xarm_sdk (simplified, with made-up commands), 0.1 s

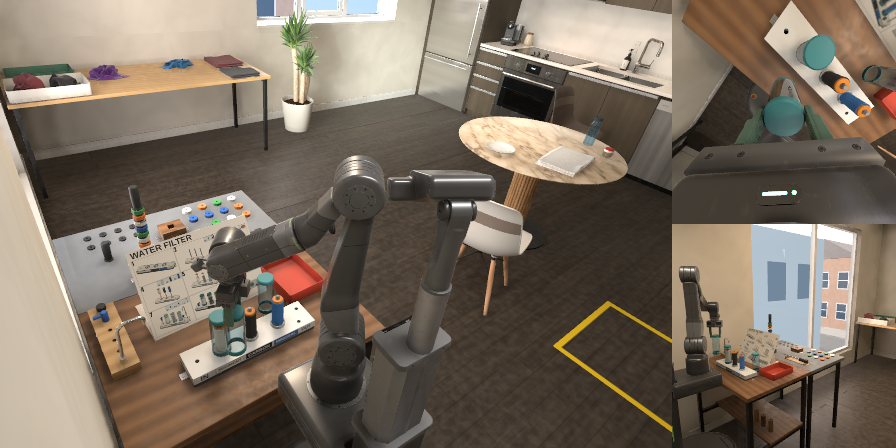R 283 198 285, 0 0 -100, 78 -63 0, 57. Base. Camera -510 481 1141, 66 -50 -56, -55 -83 8
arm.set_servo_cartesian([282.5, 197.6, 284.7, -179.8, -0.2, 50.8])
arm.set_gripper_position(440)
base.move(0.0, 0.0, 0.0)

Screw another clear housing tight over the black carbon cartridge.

arm.set_servo_cartesian([310.7, 163.4, 313.6, -180.2, 0.1, 65.3])
arm.set_gripper_position(344)
